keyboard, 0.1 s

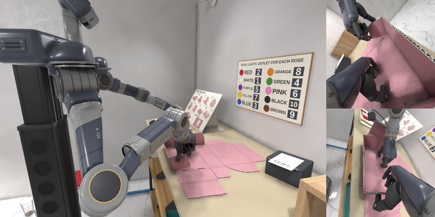R 71 357 644, 0 100 0, 40 0 92, 30, tips 15 16 107, 16 78 108, 6 44 74, -10 40 66, -21 39 60. L 116 414 801, 17 98 4, -23 1 97, 29, tips 16 -16 107, 16 -77 107, 6 -44 74, -10 -40 66, -22 -39 60. Base. Camera 414, 0 21 98, 100 2 0

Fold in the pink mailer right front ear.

R> a7 w9 q4 L> z4
